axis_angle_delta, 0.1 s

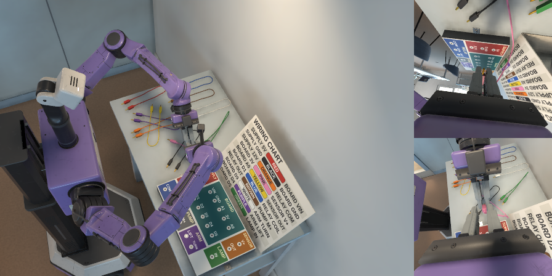R 469 -114 216, 0 69 -72, 100 3 3, 22. L 471 -71 165, 0 -71 -71, 100 0 0, 10. Base. Camera 206 -811 1454, 22 49 -84, 95 -32 6

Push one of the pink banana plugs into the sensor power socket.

right position: 0.2 0.2 0.1; rotation: 0.50 0.46 -0.73 2.2
left position: 0.0 -0.2 -0.1; rotation: 0.35 -0.58 0.74 0.1; gripper: 0.0
base: 0.0 0.0 0.0
